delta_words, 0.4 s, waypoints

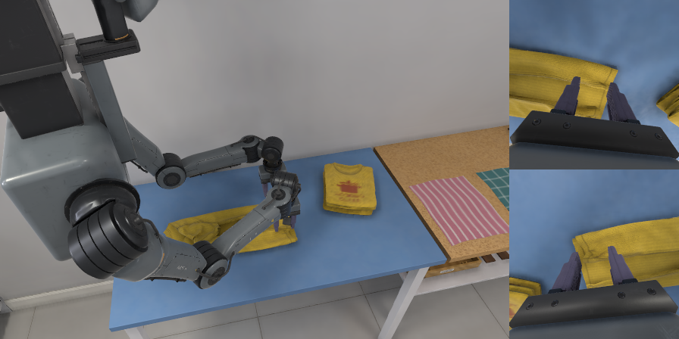R 62 1001 784, 0 100 0, -98 0 -20, 46. L 29 1003 949, 0 100 0, 98 0 19, 46. Base. Camera 1895, -3 68 73, 100 4 0

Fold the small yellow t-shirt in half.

R right 31 down 37 away 10 tipnear 1 tipleft 4 L right 35 down 37 near 2 tipnear 1 tipleft 4
